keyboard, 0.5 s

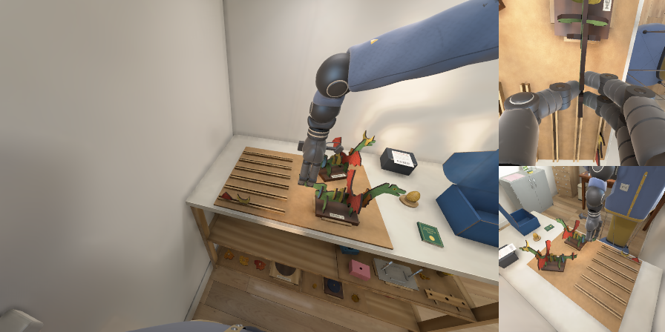R 208 436 445, 0 100 -4, -28 -4 -96, 0, tips 0 -12 175, 15 10 178, -15 9 177. Base. Camera 580, 0 64 77, 100 0 0

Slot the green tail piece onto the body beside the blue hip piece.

> f5
